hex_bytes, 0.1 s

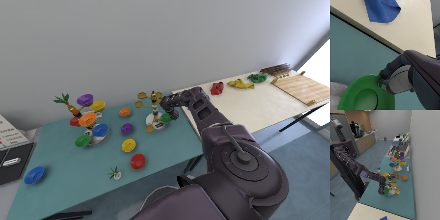R 52 682 503, -25 97 1, 96 25 10, 0, tips 13 34 104, 20 42 105, 5 42 105, -9 36 47, -18 35 43. Base. Head -36 49. Camera 761, 0 76 65, 100 0 0

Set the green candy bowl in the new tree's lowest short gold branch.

8008098238017F0804FFF800800800800800800800800800800800800800800800800800800800800
